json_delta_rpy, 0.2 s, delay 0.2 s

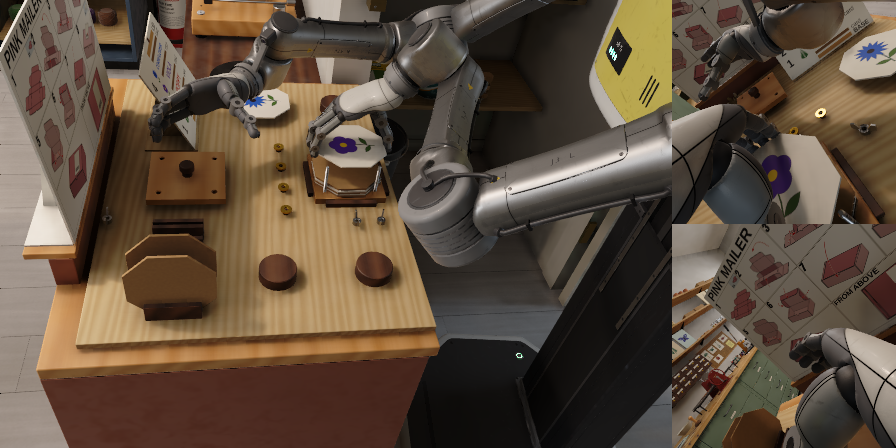R 706 -95 168, -10 99 -10, 99 10 0, 104, tips 7 -25 126, 25 127 125, 7 127 126, -12 128 122. L 461 -189 90, 1 -2 -100, -99 -12 0, 104, tips 8 17 129, 25 -120 130, 6 -118 132, -11 -119 128. Base. Camera 581 695 735, -10 -72 -69, -99 2 11

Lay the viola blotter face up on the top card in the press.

{"left": {"position": {"x": -0.5, "y": 0.4, "z": -16.2}, "index": {"index_x": -1.0, "index_y": -0.9, "index_z": 0.1}}}
